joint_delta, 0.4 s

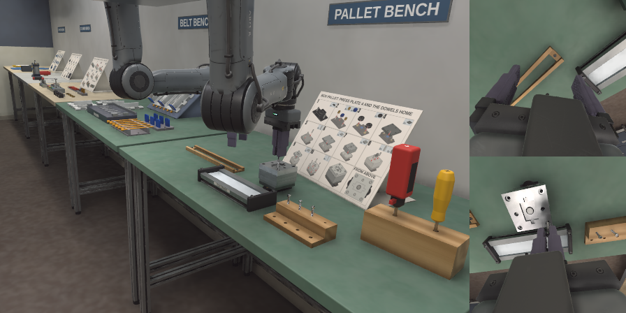R joints 0 -1 -32 99 -2 -100 33, 375 -32 130, 0 0 -100, 1 -100 0, 8. L joints -4 -5 4 100 -36 -97 -26, 400 202 108, 0 0 -100, -84 -55 0, 92. Torso joints 624. Base. Camera -308 -756 408, 56 77 -29, 81 -58 4

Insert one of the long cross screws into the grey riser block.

R499502499475501527500492 B500500500
